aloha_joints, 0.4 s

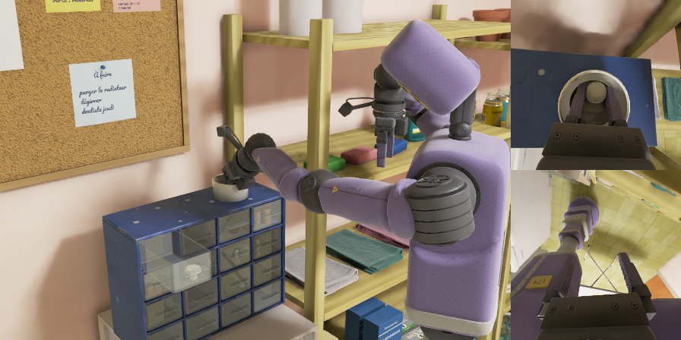R joints 105 70 -57 138 -49 115 -101, 184 -197 421, 0 0 -100, 0 -100 0, 68. L joints 77 -20 -41 33 27 -57 11, 539 -134 328, 64 -36 -68, -50 -87 -1, 30. Torso joints 551. Camera -44 994 779, 39 -87 -31, -91 -41 -1
[1.346, -0.356, -0.709, 0.570, 0.467, -0.992, 0.201, 0.44, 1.835, 1.217, -0.990, 2.406, -0.863, 2.009, -1.765, 1.00, 0.551]

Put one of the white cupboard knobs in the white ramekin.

[1.346, -0.355, -0.709, 0.578, 0.466, -1.000, 0.203, 0.59, 1.835, 1.218, -0.990, 2.406, -0.863, 2.009, -1.765, 1.00, 0.551]
